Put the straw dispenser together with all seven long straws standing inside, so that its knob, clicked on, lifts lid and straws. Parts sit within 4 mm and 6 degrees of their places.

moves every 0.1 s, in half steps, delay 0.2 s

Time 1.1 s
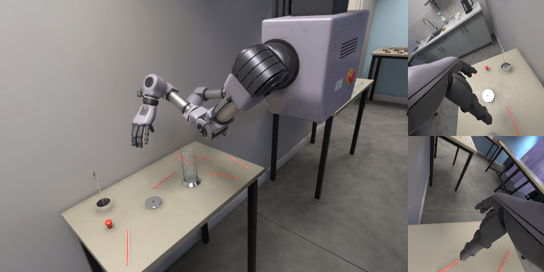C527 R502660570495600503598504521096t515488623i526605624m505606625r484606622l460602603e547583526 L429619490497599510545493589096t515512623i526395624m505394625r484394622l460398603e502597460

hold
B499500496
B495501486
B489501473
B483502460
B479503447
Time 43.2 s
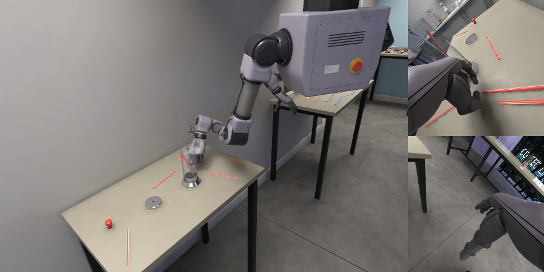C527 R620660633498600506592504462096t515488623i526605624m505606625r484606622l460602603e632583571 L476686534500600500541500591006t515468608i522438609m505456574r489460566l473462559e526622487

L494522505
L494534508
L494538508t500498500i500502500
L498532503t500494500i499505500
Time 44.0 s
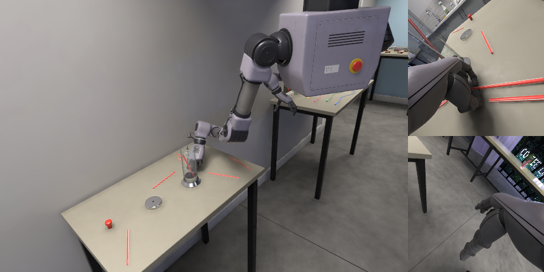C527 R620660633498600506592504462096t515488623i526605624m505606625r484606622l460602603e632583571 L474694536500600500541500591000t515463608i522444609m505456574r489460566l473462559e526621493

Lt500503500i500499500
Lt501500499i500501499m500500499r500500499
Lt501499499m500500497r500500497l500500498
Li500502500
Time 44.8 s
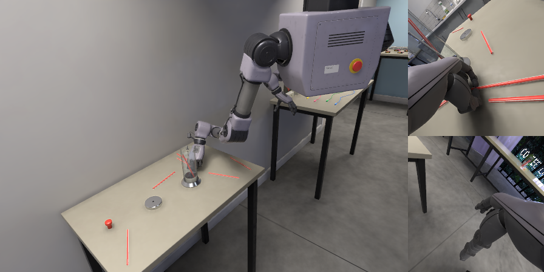C527 R620660633498600506592504462096t515488623i526605624m505606625r484606622l460602603e632583571 L474695536500600500541500591000t515463607i521446609m505456570r489460562l473462556e526622493

L503496500498502499500i500502499m500500497r500499498
L501488498497504500500
L500476497493508503500t501497499i500503499l500499499
L498468496488512506500
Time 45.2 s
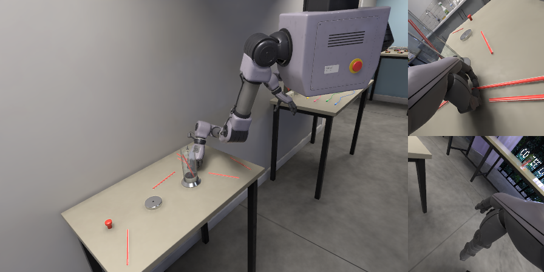C527 R620660633498600506592504462096t515488623i526605624m505606625r484606622l460602603e632583571 L475694536500600499542500591000t515463608i521447609m505456567r488459559l473461554e526622493

L500464497483518507500
L501462496477524508500t500497499
L500460497477528508500
L498458499477528508500
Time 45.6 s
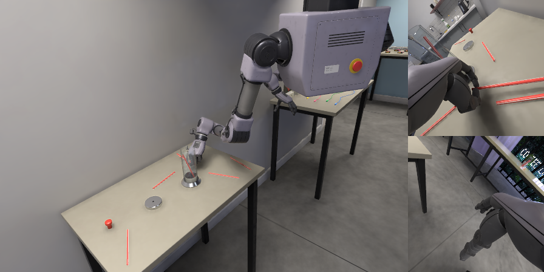C527 R620660633498600506592504462096t515488623i526605624m505606625r484606622l460602603e632583571 L474687534495599490552511585000t516463608i521447609m505456566r488459559l472461554e528622492

L500454500475528507500
L500452500475526507500
L502448501474526506500
L500446500474526506500
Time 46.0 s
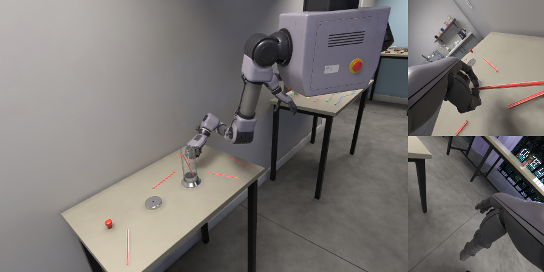C527 R620660633498600506592504462096t515488623i526605624m505606625r484606622l460602603e632583571 L474677534486596474567529568000t515462608i521447610m505456566r488459559l472461553e532623491

L501442498472526505500
L502440497472526505500
L502436497471526504500
L503434492472524502500
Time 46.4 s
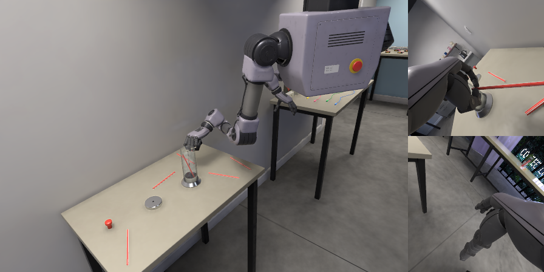C527 R620660633498600506592504462096t515488623i526605624m505606625r484606622l460602603e632583571 L474664533476588459577543547000t515462608i521447610m505456566r488459559l472461553e535624490

L502430490470522501500
L503432485469522503500
L503430482469520503500
L503428478467520501500
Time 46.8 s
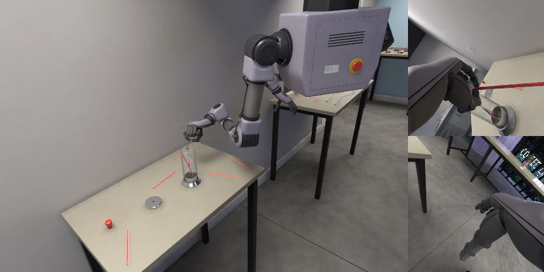C527 R620660633498600506592504462096t515488623i526605624m505606625r484606622l460602603e632583571 L474649531466578447583551523000t515462608i521447610m505456566r488459559l472461553e537625486

L501428474466518500500
L502428472466516500500
L502430470466516500500
L504432466464514499500
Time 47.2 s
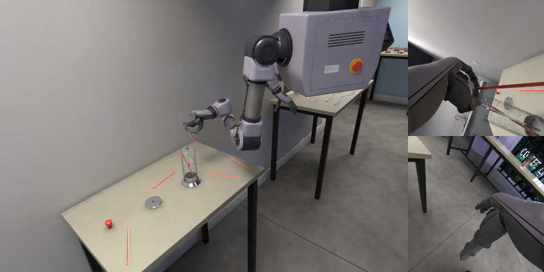C527 R620660633498600506592504462096t515488623i526605624m505606625r484606622l460602603e632583571 L474633525457563435584554497000t515462608i521447610m505456566r488459559l472461553e537625480

L504436463464514499500
L502440465464512499500
L502446465463510501500
L504450466463510501500
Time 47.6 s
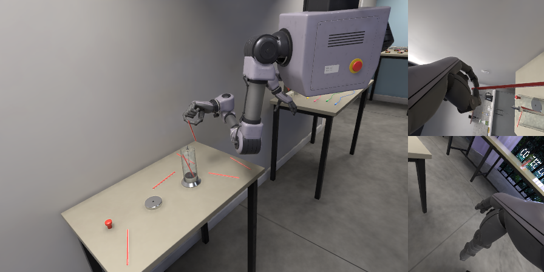C527 R620660633498600506592504462096t515488623i526605624m505606625r484606622l460602603e632583571 L475618518450545426583550475000t515462608i521447610m505456566r488459559l472461553e536625472

L503458468463510501500
L500464468463508501500
L498472474467506501500
L498482479473504500500
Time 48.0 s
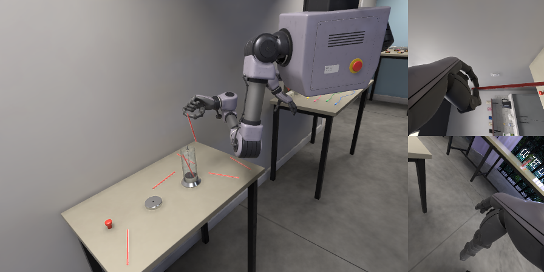C527 R620660633498600506592504462096t515488623i526605624m505606625r484606622l460602603e632583571 L475606510443521420580539454000t515462608i521447610m505456566r488459559l472461553e533622460

L500490486481504499500i500504498
L500496493488502499500
L500498497
hold
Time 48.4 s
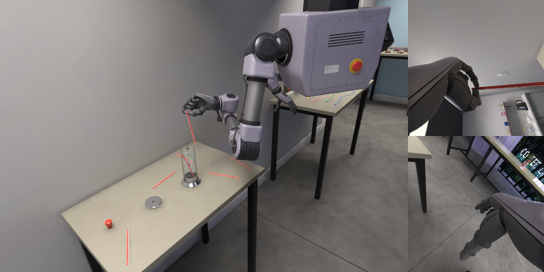C527 R620660633498600506592504462096t515488623i526605624m505606625r484606622l460602603e632583571 L475603506441510420578532446000t515462608i521447610m505456566r488459559l472461553e532621456

hold
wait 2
L501502498501500506500
L503504500502500511500
L504512498505500518500
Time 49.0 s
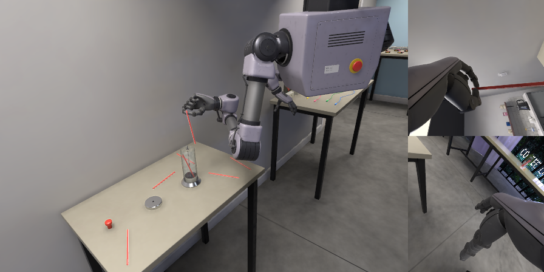C527 R620660633498600506592504462096t515488623i526605624m505606625r484606622l460602603e632583571 L475603506441509419578531446000t515462608i521447610m505456566r488459559l472461553e531621455

L506522499506498523500
L504544498503498520500
L503564500502500511500
L500582500502500504500
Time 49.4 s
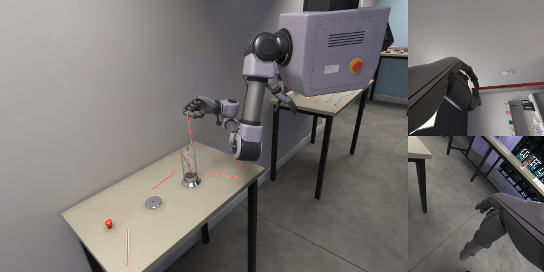C527 R620660633498600506592504462096t515488623i526605624m505606625r484606622l460602603e632583571 L476606506441502419573544448000t515462608i521447610m505456566r488459559l472461553e533621454

L500592500
L500596500
L500590500
L500578500
